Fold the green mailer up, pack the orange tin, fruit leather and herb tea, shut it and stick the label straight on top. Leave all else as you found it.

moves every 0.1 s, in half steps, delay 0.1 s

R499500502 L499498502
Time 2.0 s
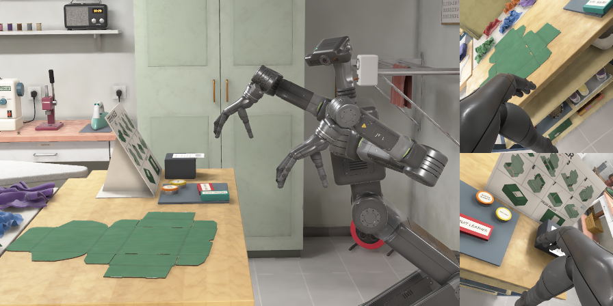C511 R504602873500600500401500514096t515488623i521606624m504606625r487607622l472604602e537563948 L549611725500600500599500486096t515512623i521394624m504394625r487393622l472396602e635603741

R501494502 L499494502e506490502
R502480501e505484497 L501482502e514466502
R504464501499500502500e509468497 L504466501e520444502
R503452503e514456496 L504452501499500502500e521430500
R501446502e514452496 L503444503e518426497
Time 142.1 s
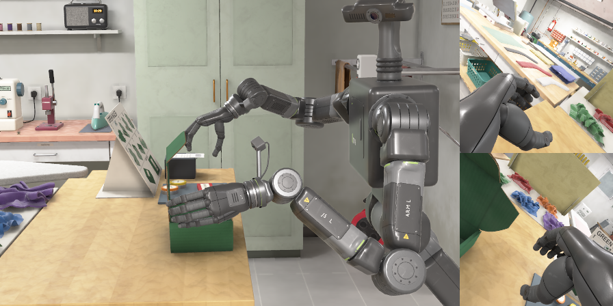C511 R480597778475597497404474488062t515508624i521586626m504586625r487586622l473588609e566579840 L475599625411530535540510591061t515491624i521415625m504415625r487414622l473412610e589636620

L497498491515484500500
L499498496504494499500
hold
hold
hold
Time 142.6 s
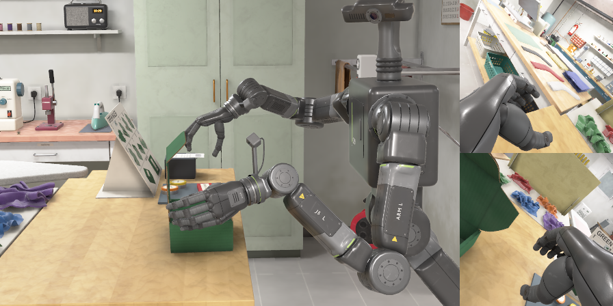C511 R480597778475597496404474488062t515508624i521586626m504586625r487586622l473588609e566579840 L474598623407527526527500596062t515491624i521415625m504415625r487414622l473412610e584639629

hold
hold
R499498496 L499498498
hold
L501498496
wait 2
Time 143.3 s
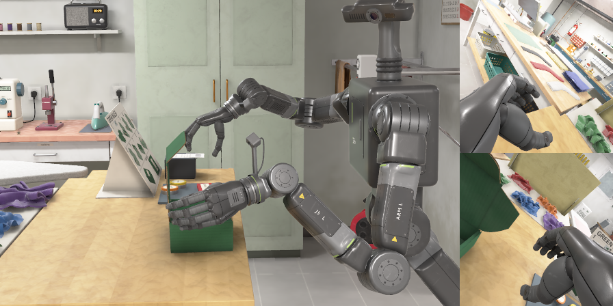C511 R480597778475597496404474488062t515508624i521586626m504586625r487586622l473588609e566579839 L474598622407527526527500596062t515491624i521415625m504415625r487414622l473412610e584639629

hold
B500495500
B500484501
B500469503
B499458504
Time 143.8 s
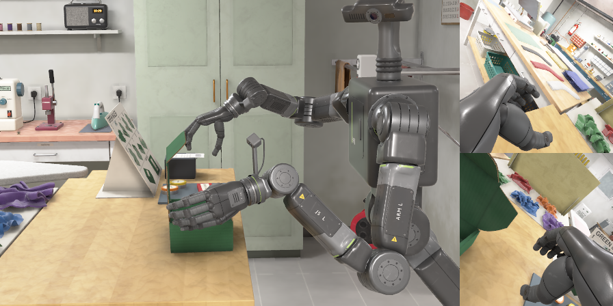C511 R480597780475597497404474488062t515508624i521586626m504586625r487586622l473588609e566579842 L474599625407526526527499596062t515491624i521415625m504415625r487414622l473412610e584639631

B499452504
L500496506 B499452503
B500460503
B500473502
B500488501
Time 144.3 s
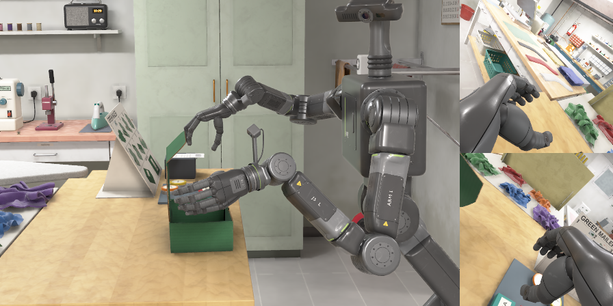C511 R479598805475597495404474487062t515508624i521586626m504586625r487586622l473588609e564579865 L475597650407527525526501597062t515491624i521415625m504414625r487414622l473412610e585639655

hold
hold
hold
hold
hold
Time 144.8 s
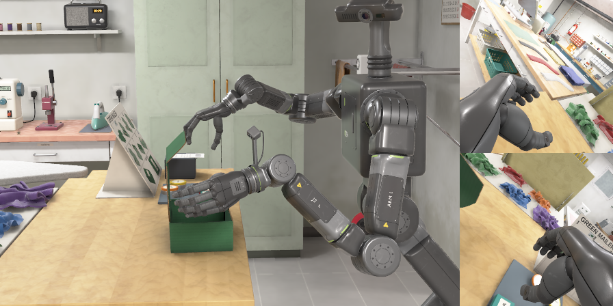C511 R479597804474597496404474486062t515508624i521586626m504586625r487586622l473588609e563579868 L475598648407527525526500597062t515491624i521415625m504414625r487414622l473412610e585639657

hold
hold
hold
R498524527504500495500t500498500i500502500m500502500r500502500l500502500
R497550560507502490500
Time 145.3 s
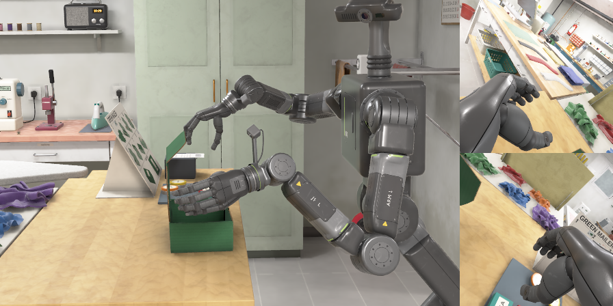C511 R479598805475597496404474486062t515508624i521586626m504586625r487586622l473588609e564579868 L475598650407527525526500597062t515491624i521415625m504414625r487414622l473412610e585639658

R498564577508502488500t500497500i500503500m500503500r500503500l500502500
R501562575508502488500l500501500
R512556572508504486500t500497500i500502500m500502500r500502500l500502499
R524548566509504484500
R535540556511502484500m500501500
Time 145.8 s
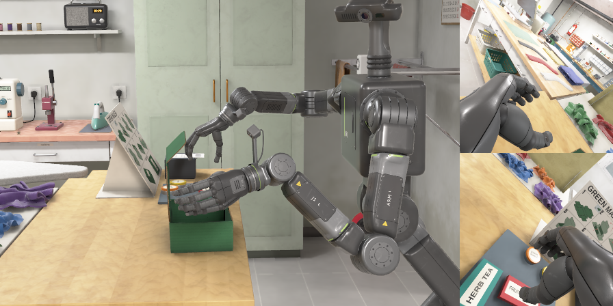C511 R480613825487599504402487487069t515505624i521589626m504589625r487590622l472591609e573575872 L475598650407527525526500597062t515491624i521415625m504414625r487414622l473412610e585639658

R535536550511502484500
R503536540507502490500l500499501
R466536532504502495500
R462526516l500499500
Rl500501500
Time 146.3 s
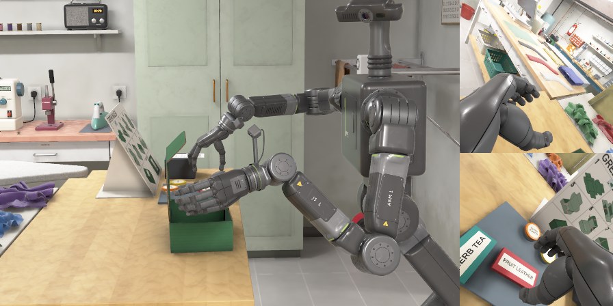C511 R480624837496599510401497488071t514504624i521589626m504590625r487590622l472591609e575575873 L475598650407527525526500597062t515491624i521415625m504414625r487414622l473412610e585639658

hold
hold
R501496498500500500500
hold
hold
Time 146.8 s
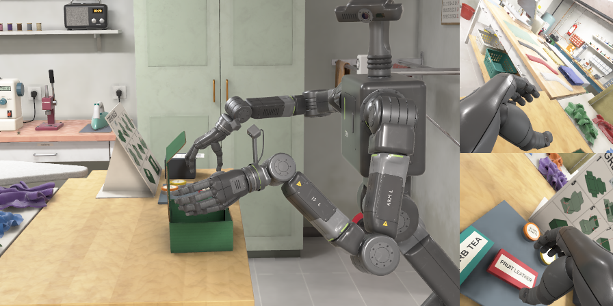C511 R480624837496599510401497488071t514504624i521589626m504590625r487590622l472592608e575575873 L475598650407527525526500597062t515491624i521415625m504414625r487414622l473412610e585639658

R501540498
R501578498
R502582499
R500552500
R500524500
